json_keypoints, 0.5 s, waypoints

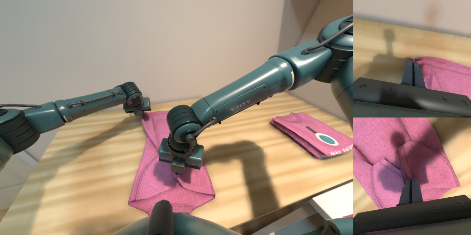R 324 -37 823, 8 2 -100, -31 -95 -4, 3. L 655 123 813, 55 3 -84, 8 -100 2, 2. Base. Camera 115 -8 1204, 78 -7 -63, -9 -100 0
{"right": {"points": [314.7, -38.7, 942.8, 327.4, -26.0, 823.6, 320.5, -47.5, 822.7]}, "left": {"points": [589.3, 120.0, 913.1, 655.6, 112.2, 812.8, 653.8, 134.5, 812.4]}, "base": [0.0, 0.0, 0.000]}

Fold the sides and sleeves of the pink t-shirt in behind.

{"right": {"points": [314.2, -80.9, 977.4, 327.6, -50.3, 861.4, 319.9, -73.9, 857.0]}, "left": {"points": [600.7, 106.0, 936.8, 667.9, 93.0, 837.7, 668.1, 113.7, 837.2]}}
